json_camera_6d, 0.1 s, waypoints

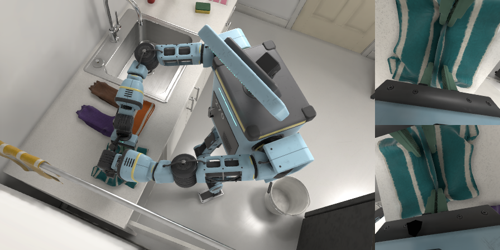R -300 127 1297, -16 66 74, -96 -27 4, 3. L -321 217 1252, -6 37 93, 96 27 -4, 23. Base. Camera 2173, 7 -43 -90
{"right": {"position": [-0.300, 0.127, 1.297], "rotation": [-0.226, 0.703, -0.675, -0.961, -0.273, 0.037], "gripper": 0.003}, "left": {"position": [-0.321, 0.217, 1.252], "rotation": [0.263, -0.889, 0.375, 0.963, 0.268, -0.041], "gripper": 0.023}, "base": [0.000, 0.000, 0.000]}

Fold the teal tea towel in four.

{"right": {"position": [-0.299, 0.128, 1.299], "rotation": [-0.229, 0.704, -0.673, -0.961, -0.273, 0.041], "gripper": 0.000}, "left": {"position": [-0.320, 0.219, 1.260], "rotation": [0.262, -0.887, 0.381, 0.963, 0.266, -0.044], "gripper": 0.023}, "base": [0.000, 0.000, 0.000]}
